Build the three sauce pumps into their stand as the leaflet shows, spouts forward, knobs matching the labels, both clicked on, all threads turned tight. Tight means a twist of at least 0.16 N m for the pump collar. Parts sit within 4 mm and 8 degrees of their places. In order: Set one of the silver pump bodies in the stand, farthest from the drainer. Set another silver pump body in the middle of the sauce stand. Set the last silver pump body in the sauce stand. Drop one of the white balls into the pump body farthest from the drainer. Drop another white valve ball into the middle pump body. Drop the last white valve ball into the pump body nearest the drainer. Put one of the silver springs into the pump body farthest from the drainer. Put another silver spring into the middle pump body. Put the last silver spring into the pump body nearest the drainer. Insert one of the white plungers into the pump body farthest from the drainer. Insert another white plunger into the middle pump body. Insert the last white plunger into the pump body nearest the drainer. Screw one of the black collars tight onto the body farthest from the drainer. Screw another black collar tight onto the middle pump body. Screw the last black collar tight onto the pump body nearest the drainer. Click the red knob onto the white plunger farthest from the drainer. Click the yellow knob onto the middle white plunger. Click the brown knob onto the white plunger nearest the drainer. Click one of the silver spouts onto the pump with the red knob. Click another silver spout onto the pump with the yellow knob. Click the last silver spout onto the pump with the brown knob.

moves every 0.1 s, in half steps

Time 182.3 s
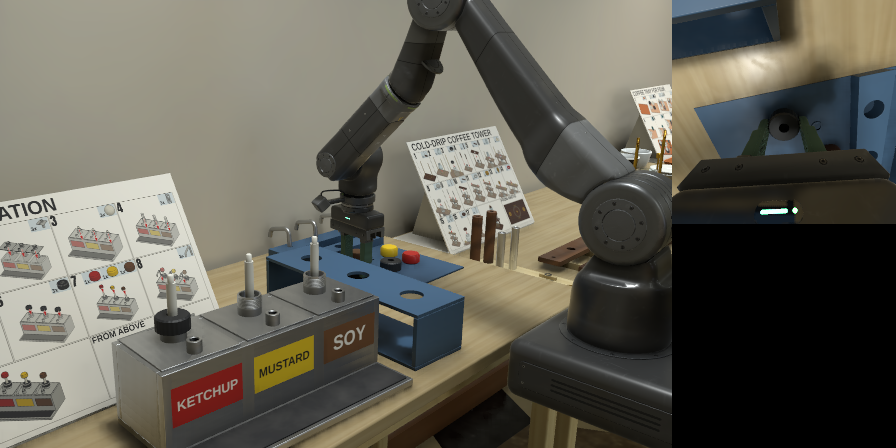C516 R507621589500600500437500578043e540490541

R502500499500500500490
R502500499500500500490
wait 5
R502482499
R500460497
R498432491500496500500
R495412481500488500500
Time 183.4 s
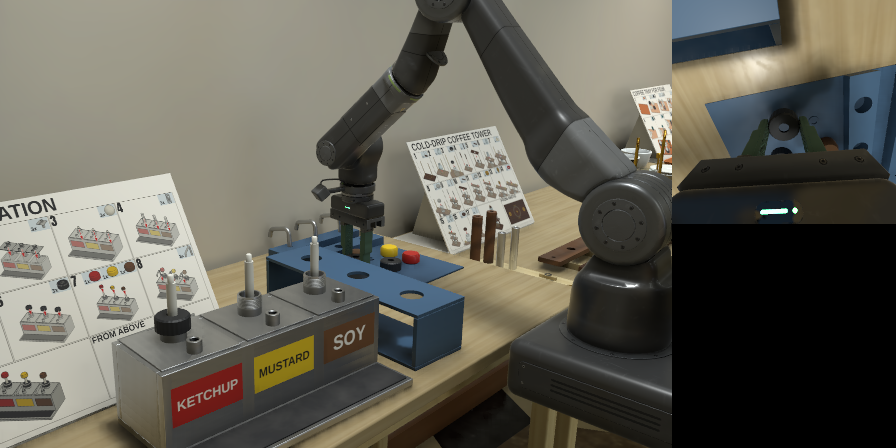C516 R507614588500600500436500577043e543485538

R488410458500472500500
R479420436500458500500
R472432421500448500500
R470440415500444500500
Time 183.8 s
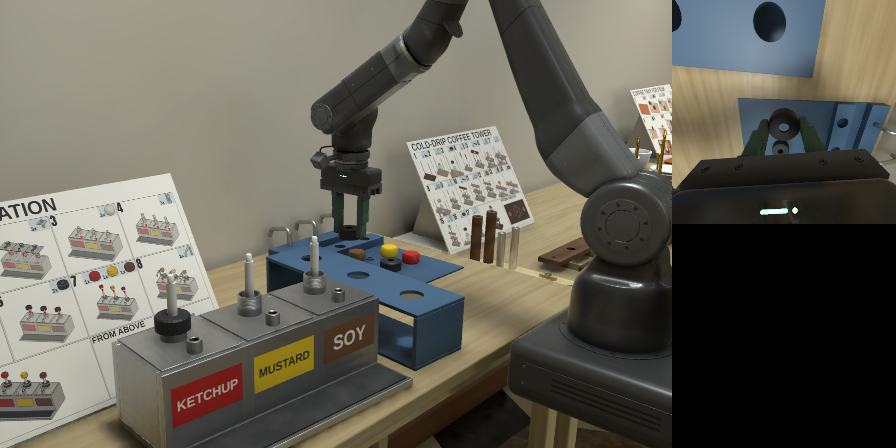C516 R502596576500600500417499556043e549475525

R470446412500442500500
R472450411499440498500
R471454409499440498500
R470456407498440501500
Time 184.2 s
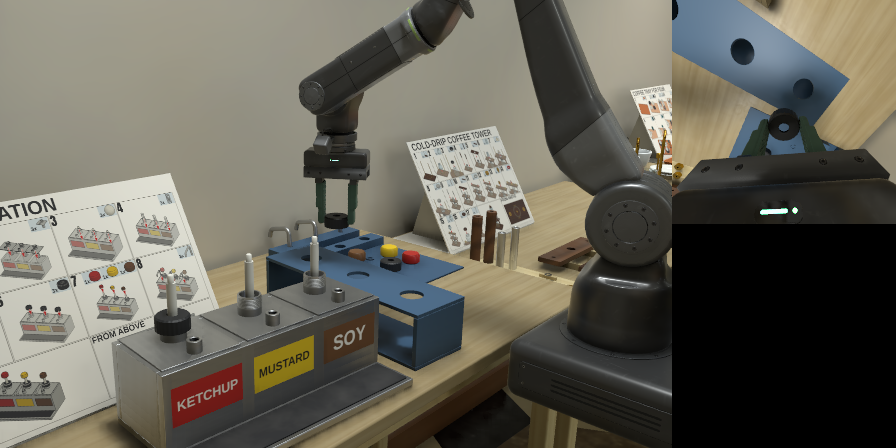C516 R496586557500600501401500515043e553469513

R468458406498438501500
R470458405498438501500
R468462406500438500500
R468462406500436500500
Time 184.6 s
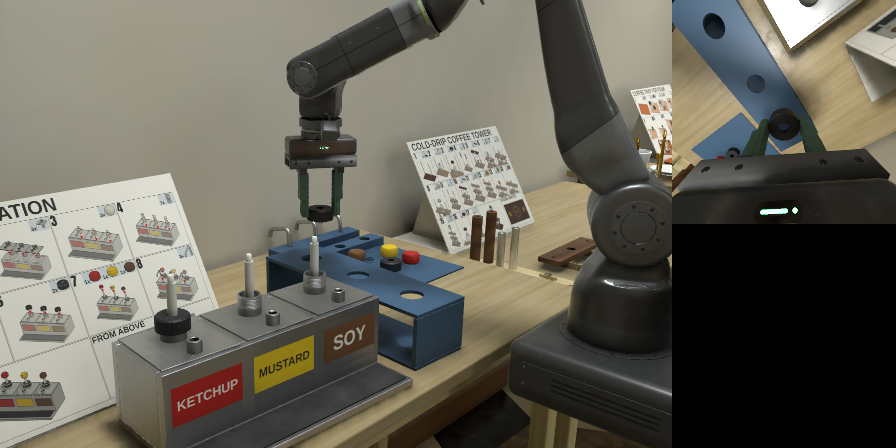C516 R489577537500600501405500469043e557466502

R467466404500436500500
R467466404498436501500
R469470403497436500500
R469472403498436501500
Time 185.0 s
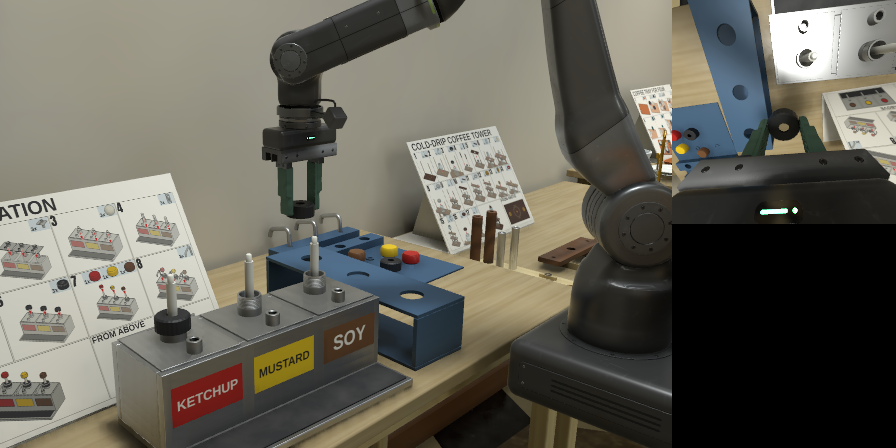C516 R481570516500600500431500428043e558465494

R468474401500436500500
R468476401500434500500
R468480401498434501500
R468486401498438501500
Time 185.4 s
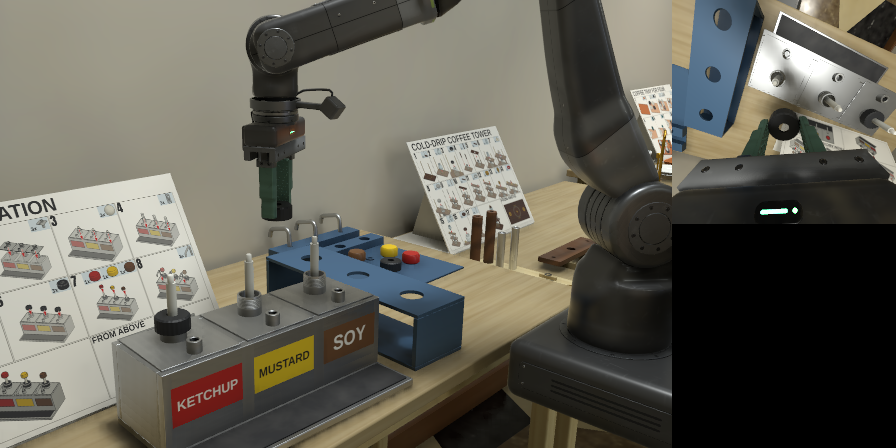C516 R474565494500600501473501404043e557465487

R467494404498452501500
R469506410499470498500
R479516436499486498500
R490524464
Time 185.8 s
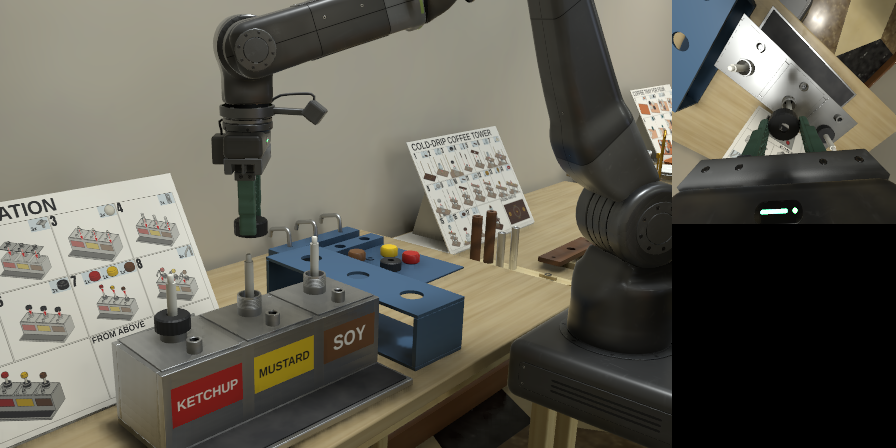C516 R467566476501600501499501400043e551469479

R499516488
hold
hold
hold
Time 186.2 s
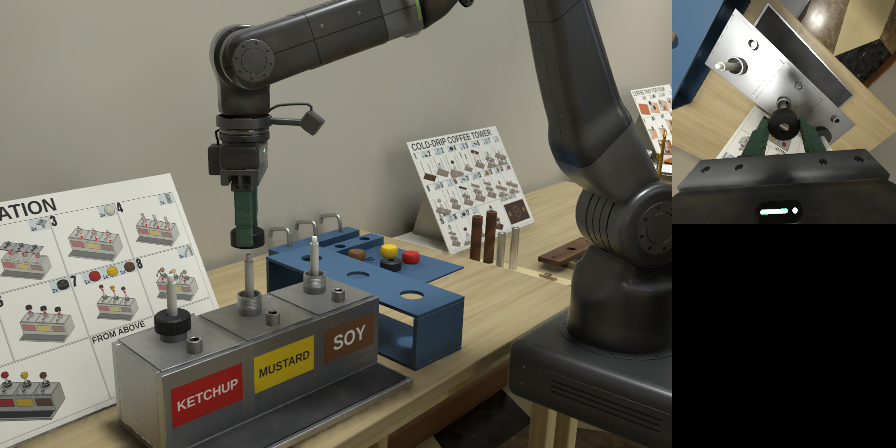C516 R467568474500600500498500400043e550469479

hold
hold
R502498503
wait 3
R503502500
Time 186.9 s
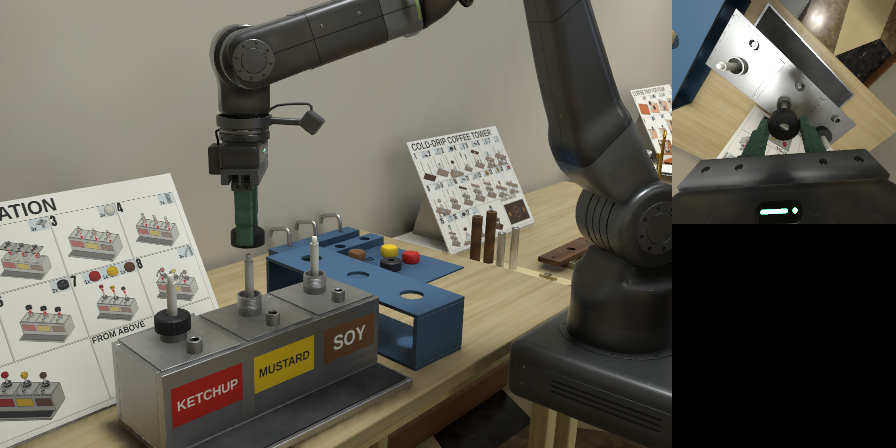C516 R467568475500600500498500400043e550469479

R503506500
R503516500
R503524500
R503534500
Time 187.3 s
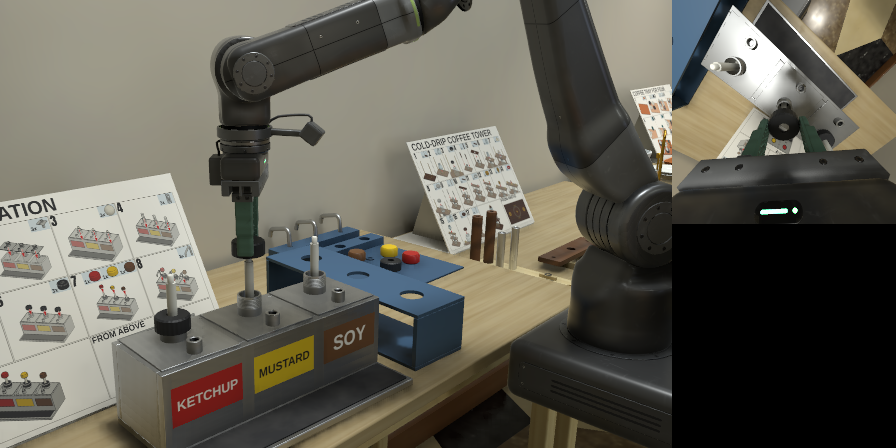C516 R467572475500600500498500400043e549470478

R503544500
R500558500500500503500
R500564500
R503552500
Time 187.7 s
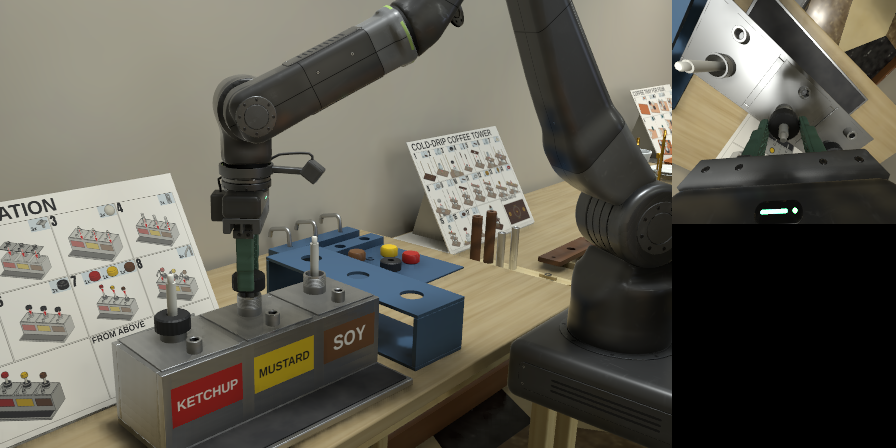C516 R467585474500600500498500400043e544473477

R503534500
R503514500
hold
hold
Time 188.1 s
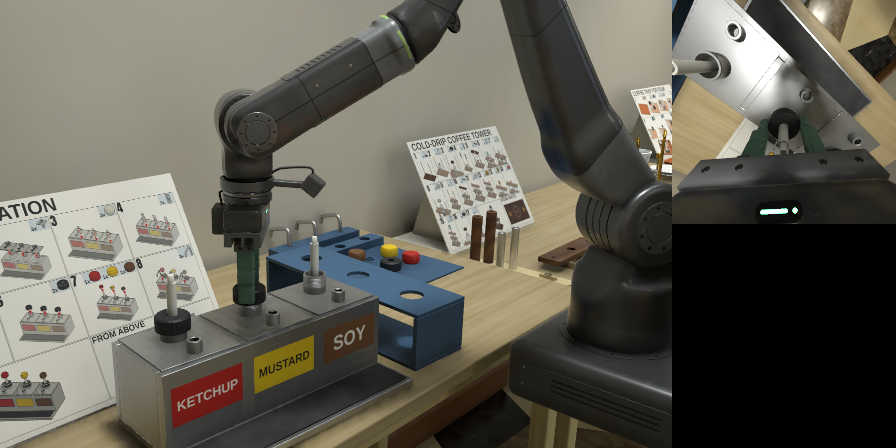C516 R467588474499600500498500400043e542474477

R501502502500546500500
R501502502500592500500
R503502500500610500500
R503502500500612500500
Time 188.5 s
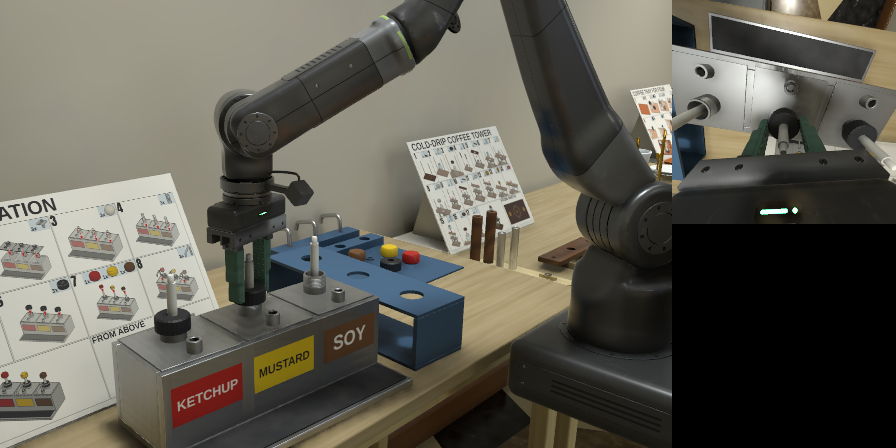C516 R467588474499600500440500420043e542475476

R501502502500612500500
R501502502500612500500
R501502502498612501500
R500502500498612501500
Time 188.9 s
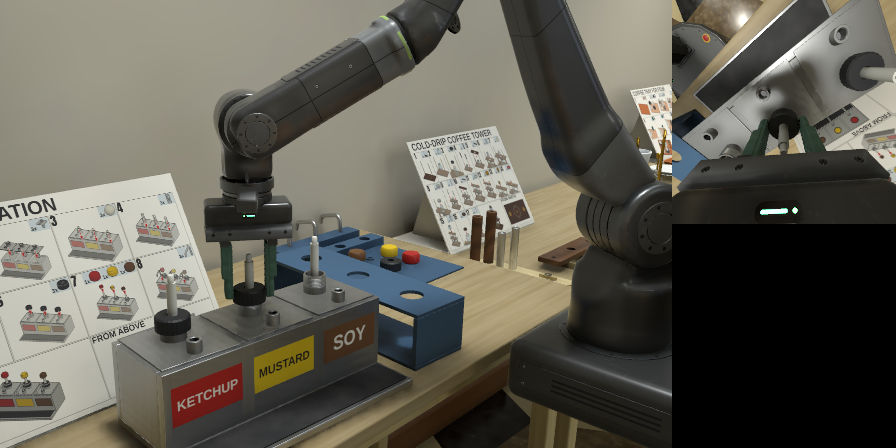C516 R467588474500600500401500489043e542475476

R500502500498612501500
R500502500498612501500
R501502502498614501500
R501502502498614501500
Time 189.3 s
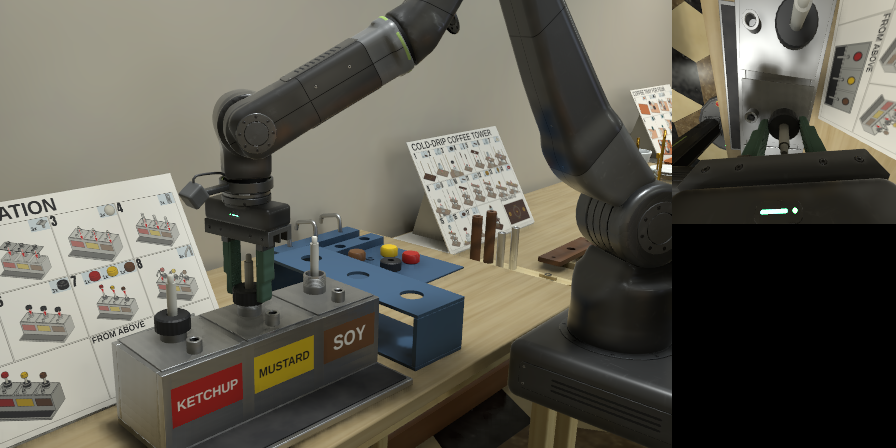C516 R467588474500600500425500566043e541475476

R501502502498612501500
R501502502498612501500
R500502503498612501500
R500502503498612501500
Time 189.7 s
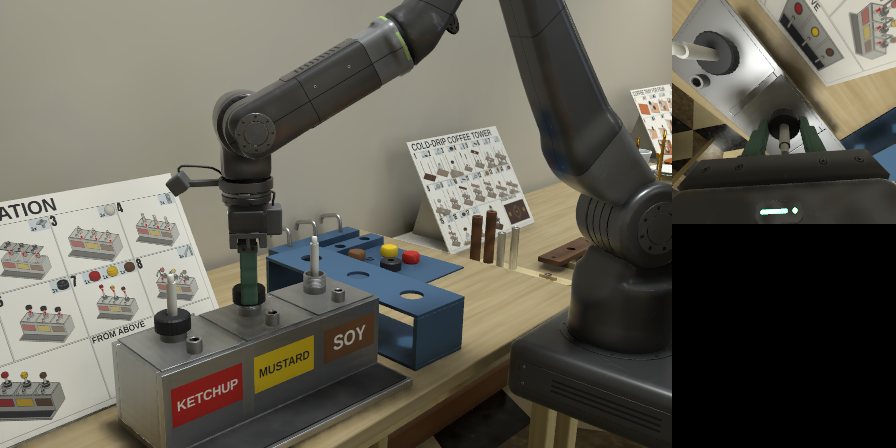C516 R467588474500600500487500599043e541475476

R501502502498612501500
R501502502498614501500
R501500502498614501500
R501500502500612500500
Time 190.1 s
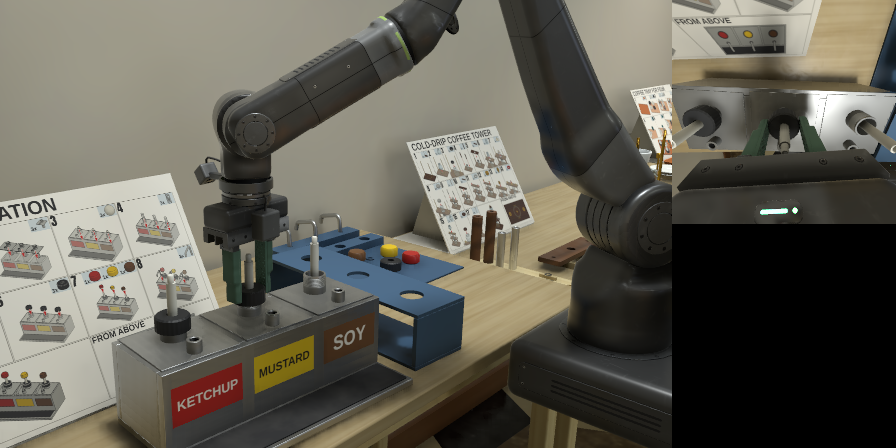C516 R467589474500600500572500570043e541475476

R501500502501612502500
R502500503500612503500
R502500503498612501500
R501500502500610500500
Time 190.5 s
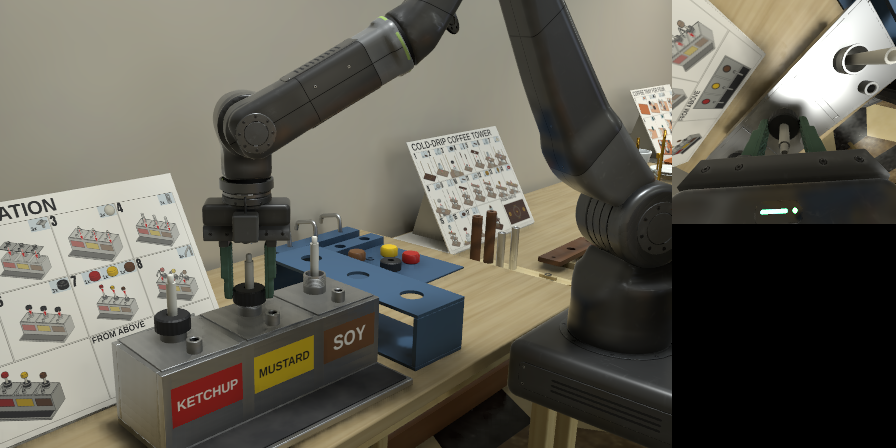C516 R467589475500600500600500495043e541475477

R501500502500610500500
R501500502500612503500
R501500502501612502500
R501500502500604500500
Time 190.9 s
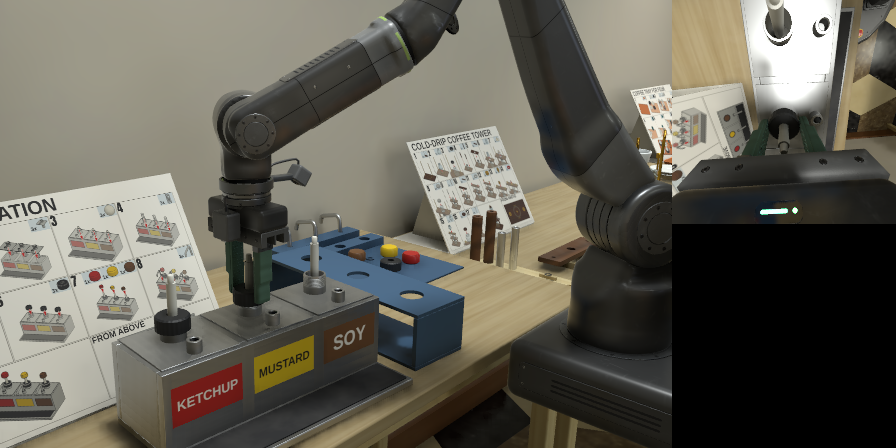C516 R467589475500600500564500423043e541475476

R503500500501564502500
R503500500501524502500
hold
hold
R501500502500500500510
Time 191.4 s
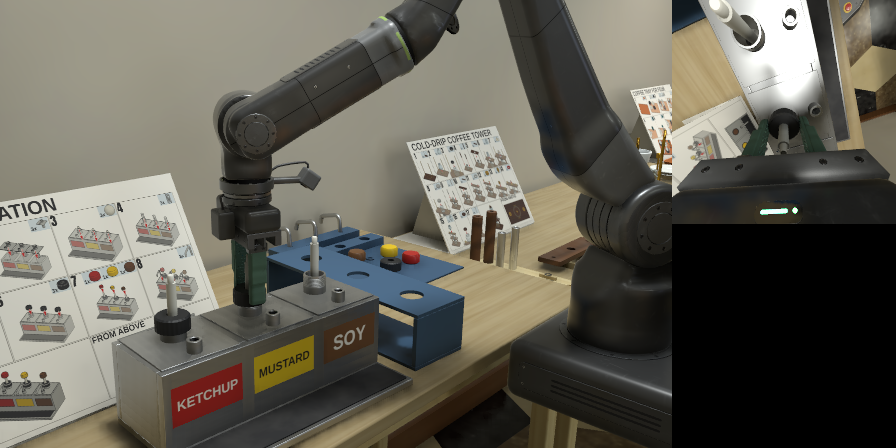C516 R467589474500600500548500412043e541475476

hold
hold
hold
hold
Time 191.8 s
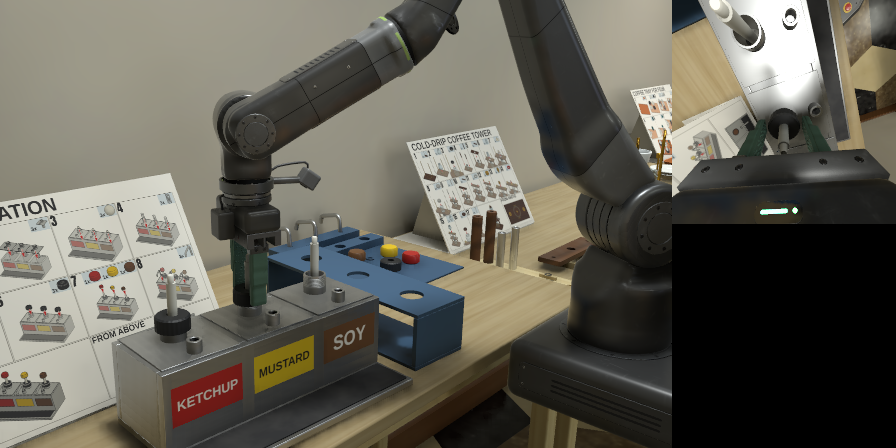C516 R467589475500600500548500412053e541475476

hold
R503498500501492502500
R503498500501454502500
R503498500500412500500
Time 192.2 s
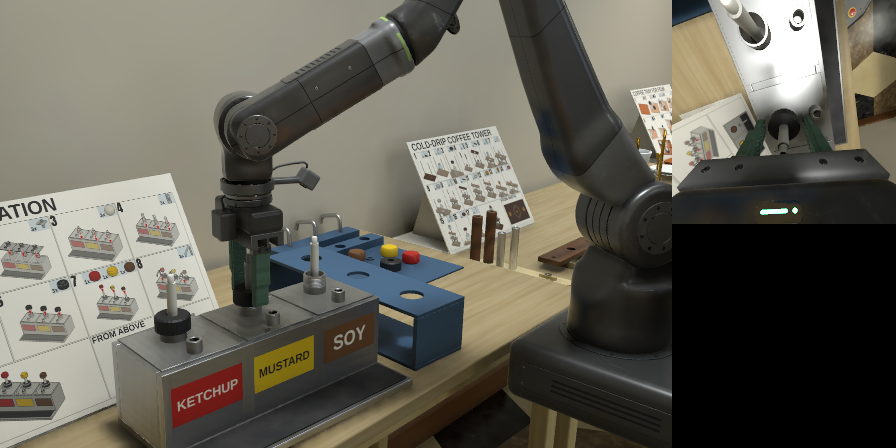C516 R467589475500600501560501420053e541475476

R500498500500392500500
R500498500500390500500
R501498502500390500500
R503498500500390500500
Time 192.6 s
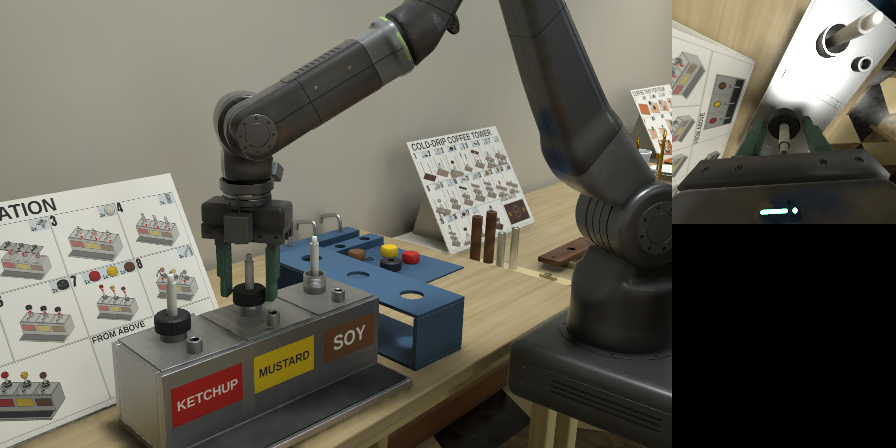C516 R467589475500600500599500488053e541475476

R503498500500390500500
R503500500500388500500
R501500502500388500500
R501498502500390500500
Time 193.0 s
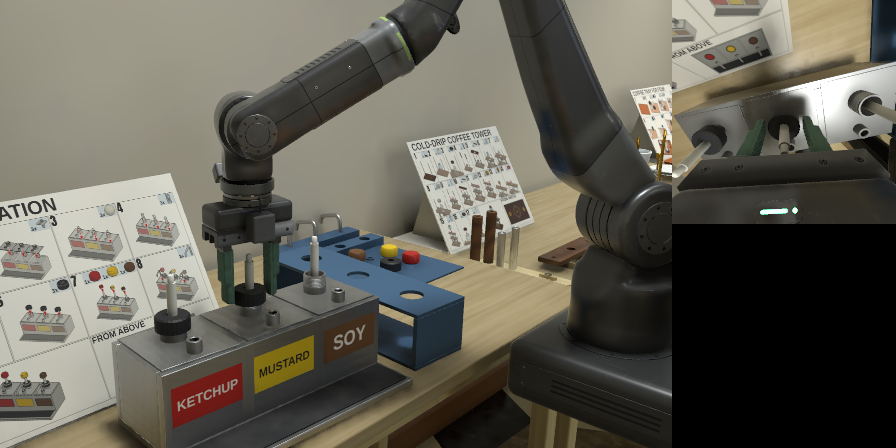C516 R467589475500600500576500565053e541475476

R500498500500390500500
R502498499500390500500
R503498500500390500500
R503498500501388502500
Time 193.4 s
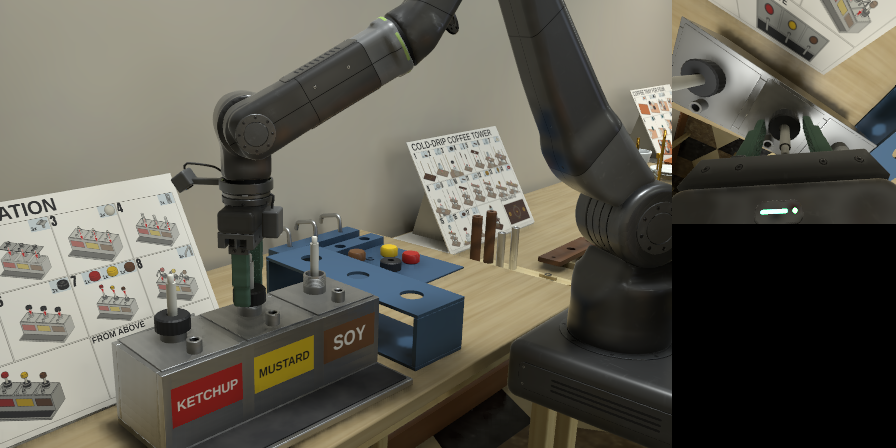C516 R467589474500600500505500600053e541475477

R503500500501388502500
R503500500502390499500
R501498502502390499500
R501498502500390500500
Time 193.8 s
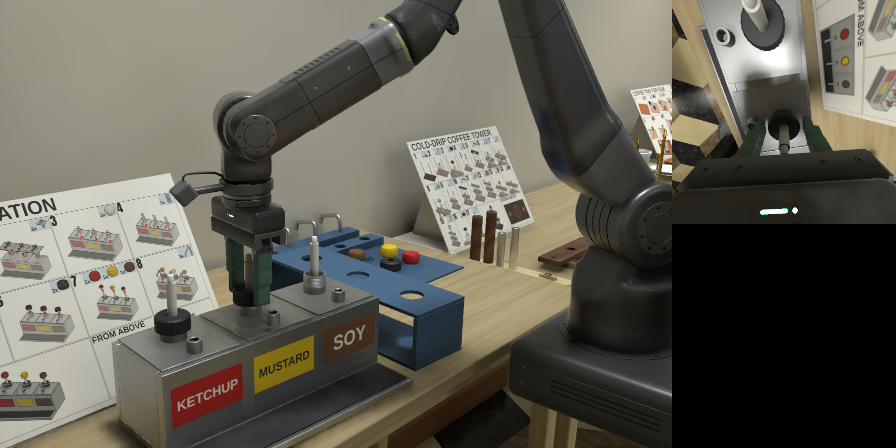C516 R467589475500600500438500578053e541475476

R503498500500390500500
R503498500500388500500
R503498500500388500500
R501498502500390500500
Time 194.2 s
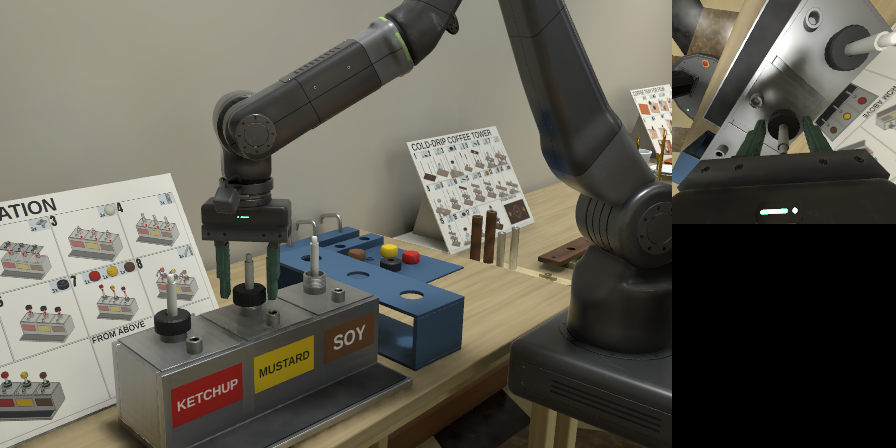C516 R467589475500600500400500497053e541475476

R501498502500390500500
R503500500500390500500
R503500500500390500500
R503498500501388502500
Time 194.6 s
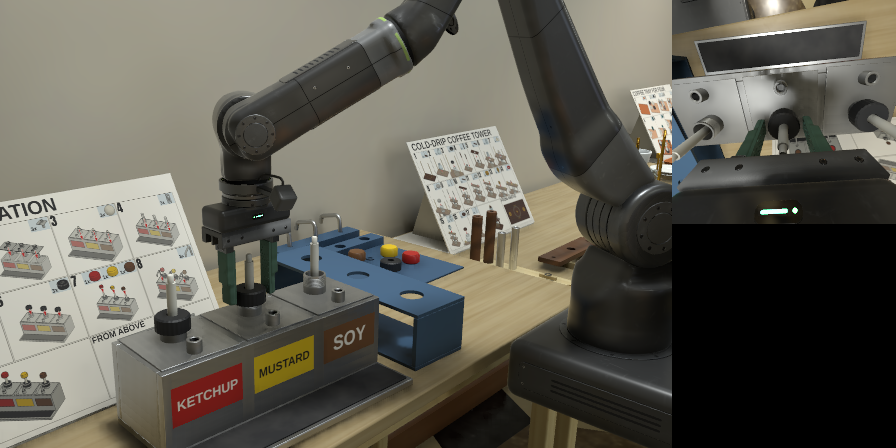C516 R467589475500600500426500432053e541475476

R503498500501388502500
R503498500500396500500
R500498500500436500500
R500498500498476501500
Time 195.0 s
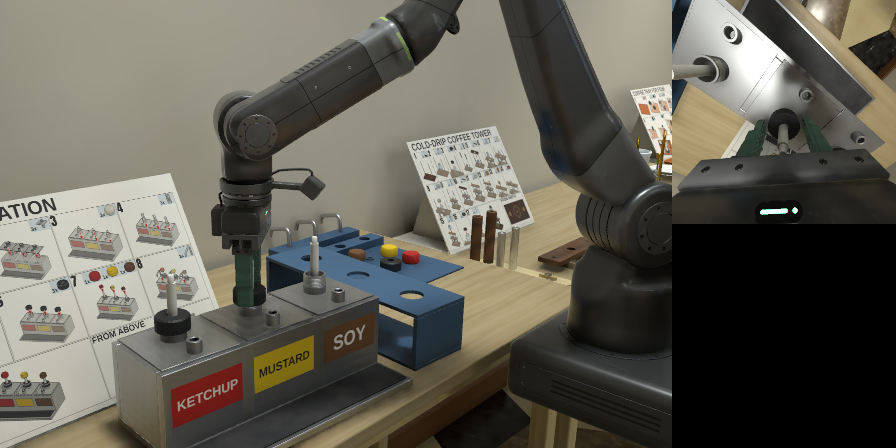C516 R467589475500600500494500400053e541475476

hold
R501498502500500500485
hold
R503500500
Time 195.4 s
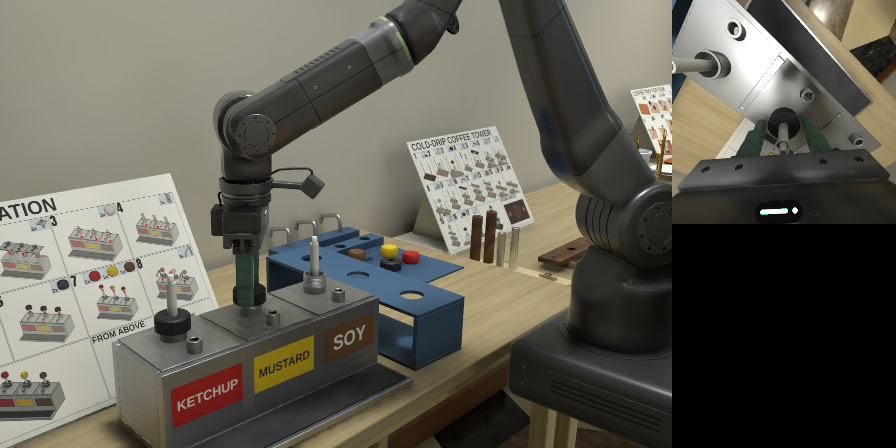C516 R466589475500600500499500400053e541475476

hold
hold
hold
R503498500500508500500
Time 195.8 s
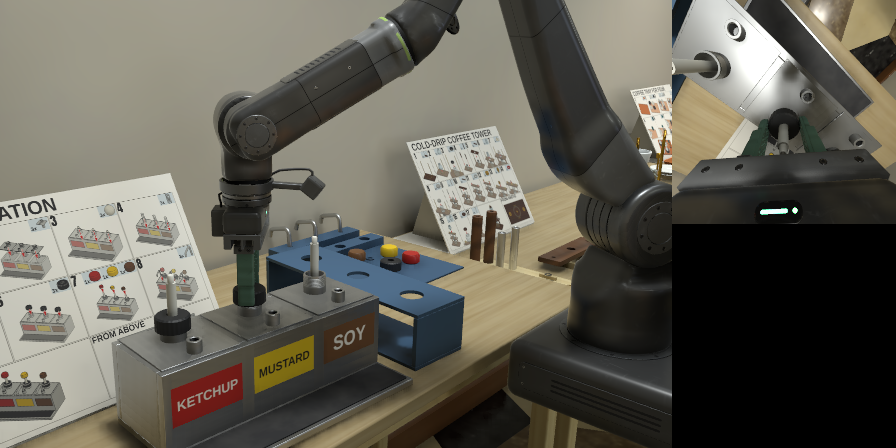C516 R467589475500600500499500400043e541475476

R503498500500546500500
R501500502500588500500
R503500500500608500500
R503502500498610501500
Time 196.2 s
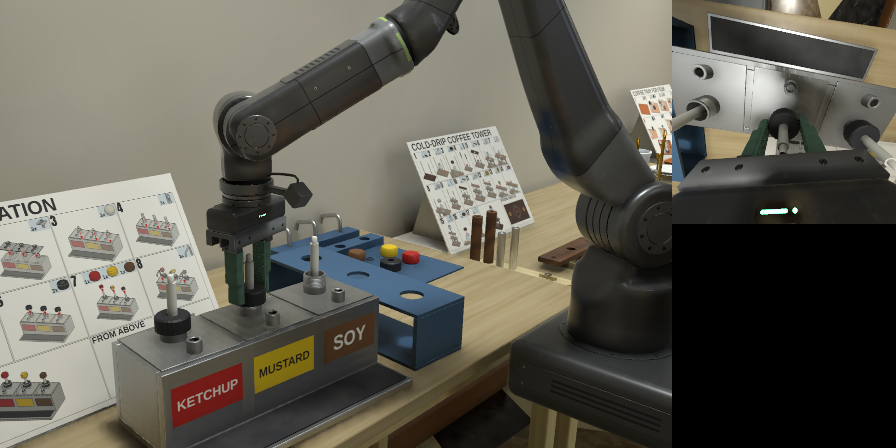C516 R467589475500600500447500415043e541475476

R503502500498610501500
R503502500500610500500
R503502500500612500500
R500502500498612501500
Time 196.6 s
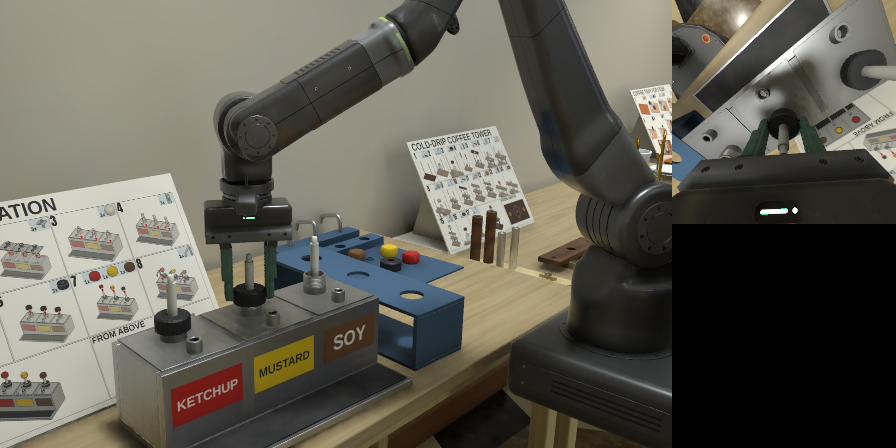C516 R467589475500600501402500480043e541475476

R500502500498610501500
R500502500498610501500
R500502500498612501500
R500502500498612501500
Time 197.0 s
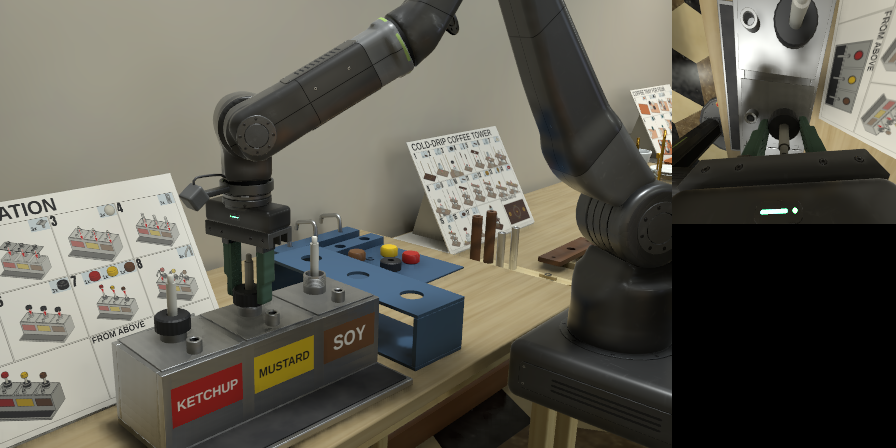C516 R467589475500600500425500567043e541475476

R500502500498610501500
R500502500500610500500
R500502500500612500500
R500502500498612501500
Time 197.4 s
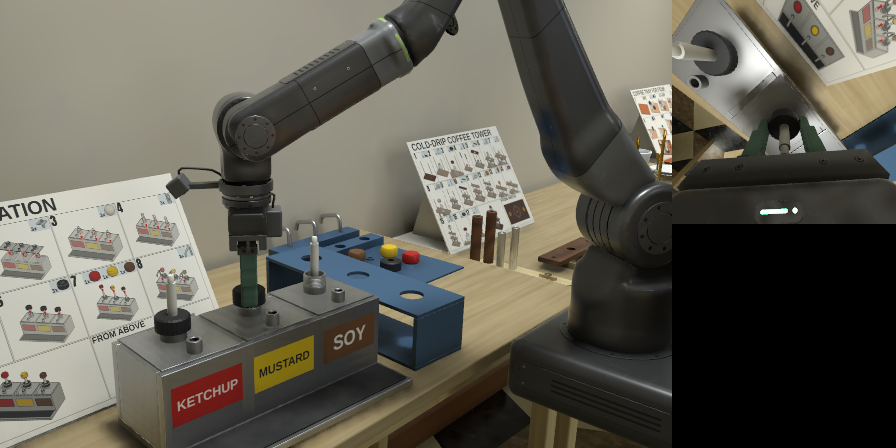C516 R467589474500600500488500599043e541475476

R501502502500610503500
R501502502500610500500
R501502502500612500500
R501502502500612500500
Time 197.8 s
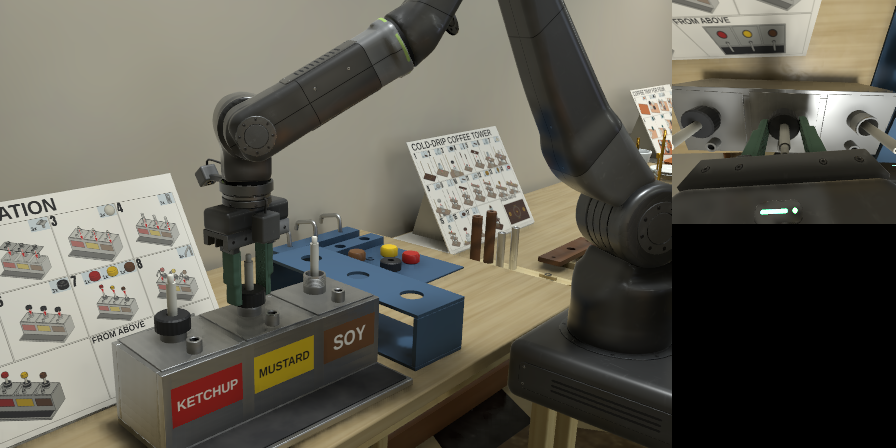C516 R467589474500600500564500576043e541475476

R501502502500610500500
R501502502500610500500
R501502502500612500500
R501502502500612500500
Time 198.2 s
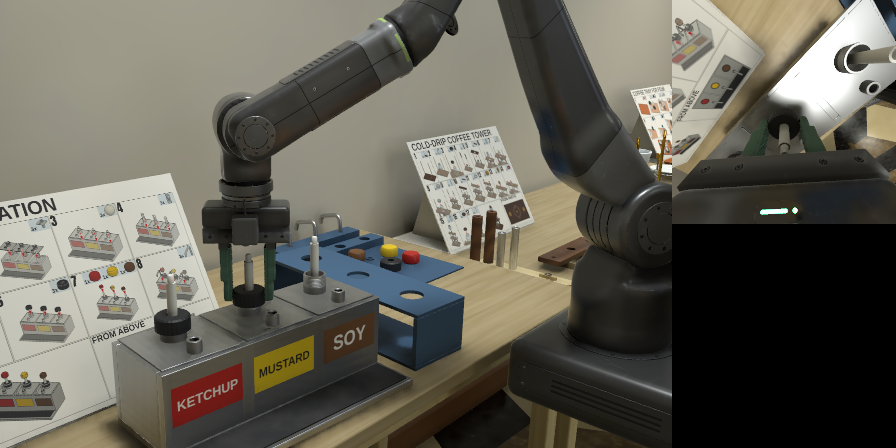C516 R467589474500600500600500494043e541475476

R502502503500610500500
R502502503500610500500
R502502503500612500500
R501502502500604500500
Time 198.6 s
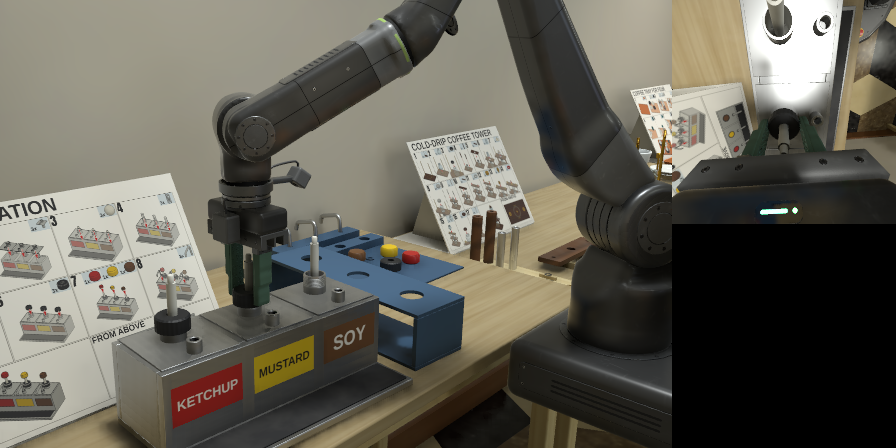C516 R467589474500600500564500423043e541475476

R501500502500566500500
hold
hold
hold
R502500503501500502510
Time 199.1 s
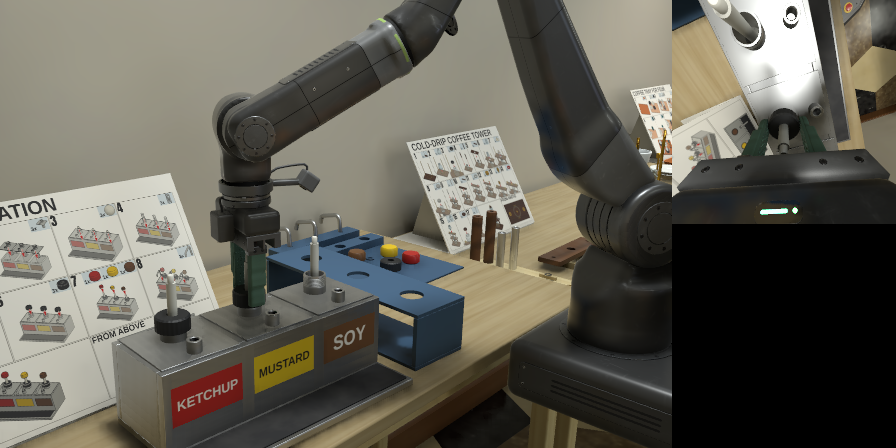C516 R466589474500600500549500413043e541475476

hold
R501500502500500500500
hold
R503500500
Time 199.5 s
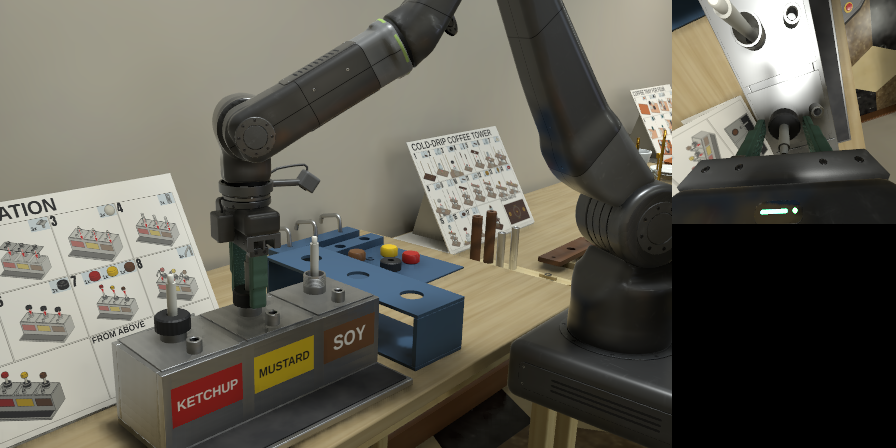C516 R466590475500600500548500413053e541475476

hold
R503498500500476500500
R501498502500432500500
R501498502500400500500
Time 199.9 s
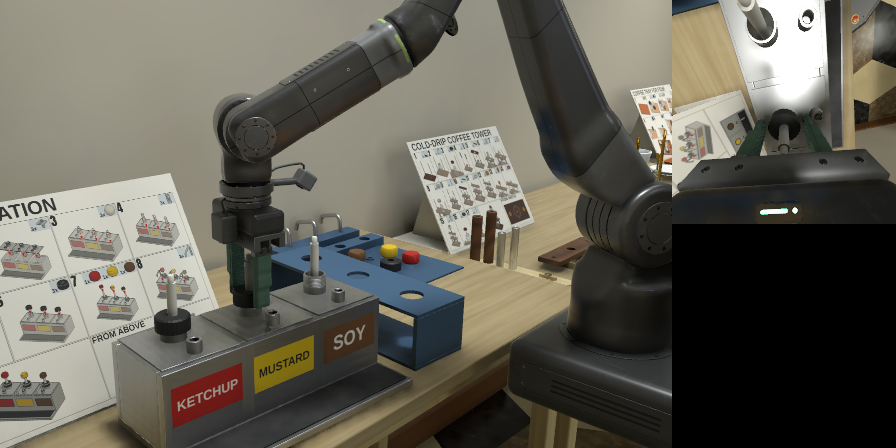C516 R467590475500600500560500420053e541475476

R502496499500390500500
R502496499500390500500
R503498500500390500500
R501498502500390500500
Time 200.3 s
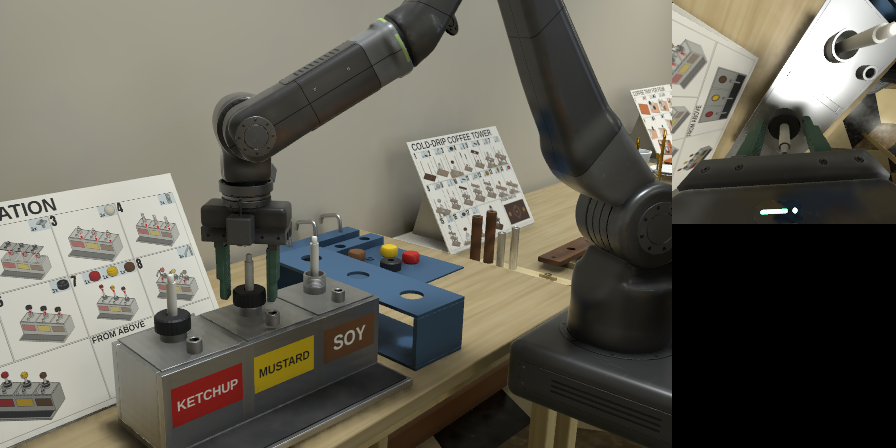C516 R467589474500600500599500488053e541475476

R501498502500388500500
R503498500500388500500
R503498500500390500500
R503498500500390500500
